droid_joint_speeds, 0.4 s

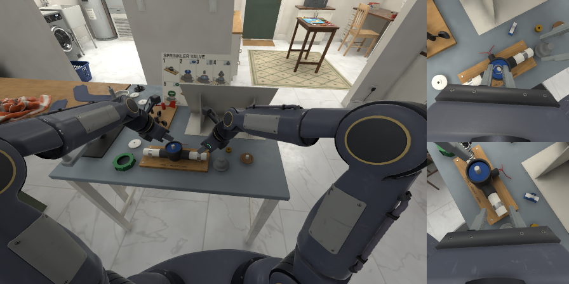R joints -24 24 -5 102 6 32 139, 504 -17 118, 34 45 -82, 79 -61 0, 49. L joints -24 21 -20 95 11 43 132, 541 124 146, 38 -37 -85, -70 -71 0, 21. Torso joints 390. Base. Head -6 46. Camera 53 -8 605, 69 -7 -72, -10 -100 0

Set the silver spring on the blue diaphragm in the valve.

[0.24, -0.19, -0.07, 0.28, 0.04, -0.05, -0.24, 0.55, 0.06, 0.07, 0.04, 0.08, 0.08, -0.13, -0.09, 0.91, 0.000, 0.000, 0.000, 0.000, 0.00, 0.00]
